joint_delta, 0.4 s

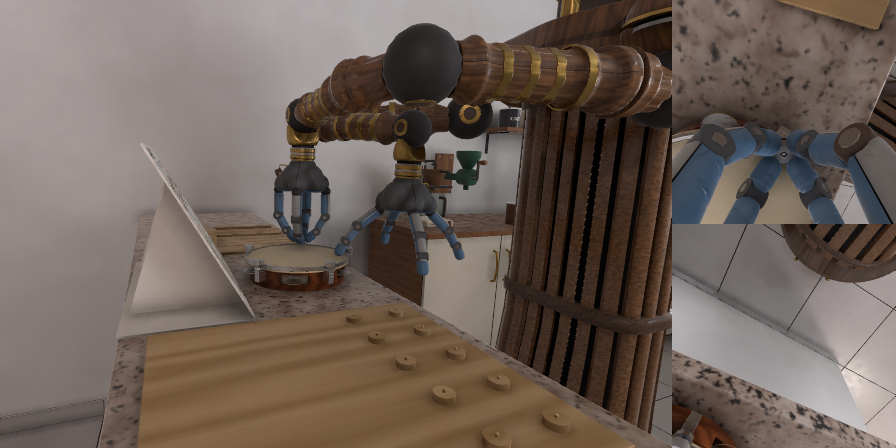R joints 37 88 -101 145 78 -87 33, 386 -77 910, 3 0 -100, 26 97 0, 195, tips 0 -137 159, 138 0 162, 0 138 162, -139 0 161. L joints -4 90 -95 86 91 -85 150, 563 -247 939, 0 0 -100, -51 -86 0, 14, tips 0 17 178, 17 0 178, 0 -17 178, -17 0 178. Torso joints 279. Base. Camera 864 655 1121, -39 -91 -16, -92 39 3

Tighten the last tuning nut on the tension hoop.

R508496501490516507481500t500499500i500500500m500500501r507500504 L500500501499501500068486t500494496i493501496m501509495r506499496 B500500500
